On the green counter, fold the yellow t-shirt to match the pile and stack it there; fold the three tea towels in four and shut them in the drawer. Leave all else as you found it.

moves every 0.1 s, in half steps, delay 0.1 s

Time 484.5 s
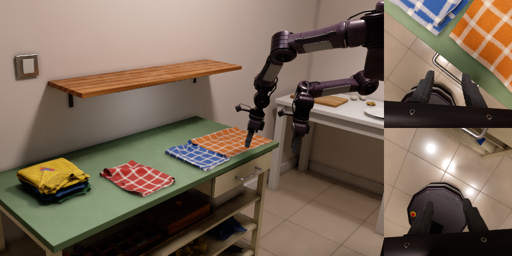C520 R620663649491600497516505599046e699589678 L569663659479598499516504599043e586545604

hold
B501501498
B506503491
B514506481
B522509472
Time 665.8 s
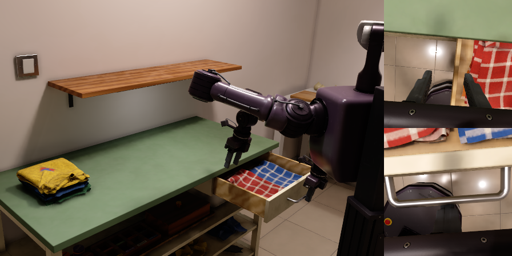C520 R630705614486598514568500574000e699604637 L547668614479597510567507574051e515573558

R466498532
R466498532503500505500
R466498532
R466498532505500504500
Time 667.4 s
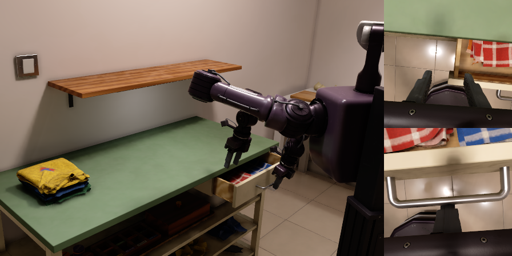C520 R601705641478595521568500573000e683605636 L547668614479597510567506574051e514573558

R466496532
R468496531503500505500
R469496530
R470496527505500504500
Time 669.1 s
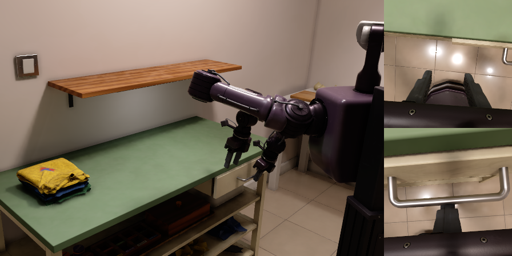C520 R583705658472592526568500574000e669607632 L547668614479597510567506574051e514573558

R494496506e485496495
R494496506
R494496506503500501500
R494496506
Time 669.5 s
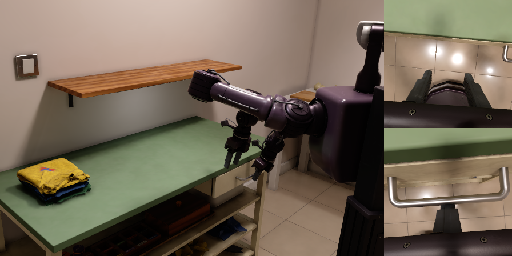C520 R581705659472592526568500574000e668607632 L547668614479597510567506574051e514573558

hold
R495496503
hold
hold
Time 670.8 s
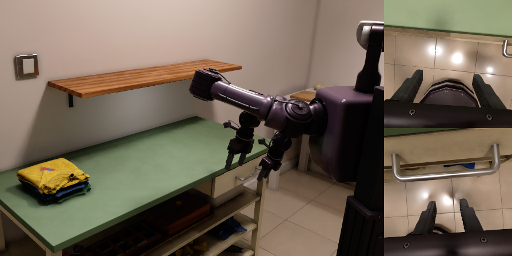C520 R589700652474594524568500573044e675603635 L550669613480597510567507574080e515572561

R543458474496500493500 L520506494
R543454474496500493519 L520506494500500500508
R545450473494500494500 L521506496
R546448475494500494513 L521506496499500498508
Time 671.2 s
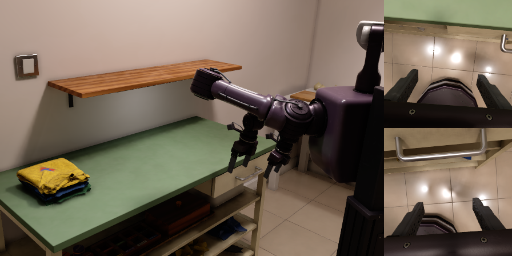C520 R598691646478595521568500573083e682597637 L554671612480597511567506574095e517572564

R547446474494500494500 L517504496
R547446476494500494514e530466502 L514502496502500499507e508492512
R537456480494500494500 L509502496e505494508
R526470485496500493500 L508500497500500500500
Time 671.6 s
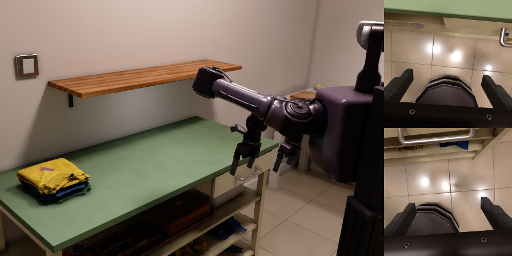C520 R608679641482597517568500573110e691590638 L558673612481598510567505574110e518572567

R514484493497500495500
hold
hold
hold
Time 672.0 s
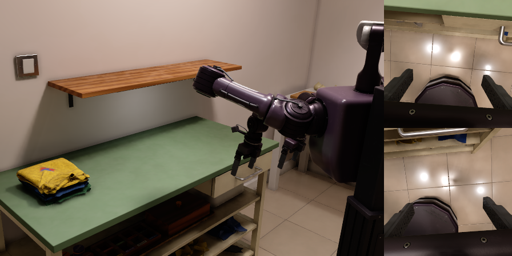C520 R611675639485598514568500573110e692587638 L559673612481598510567505574110e518571568

hold
hold
hold
hold
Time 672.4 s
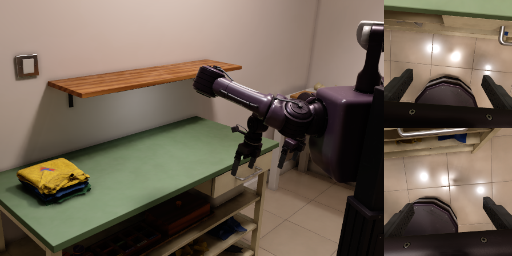C520 R611675639485598514568500573110e692587638 L559673612481598510567505574110e518571568

hold
hold
hold
hold
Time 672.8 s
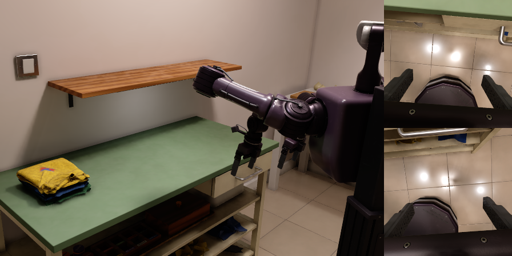C520 R611675639485598514568500573110e692587638 L559673612481598510567505574110e518571568

done
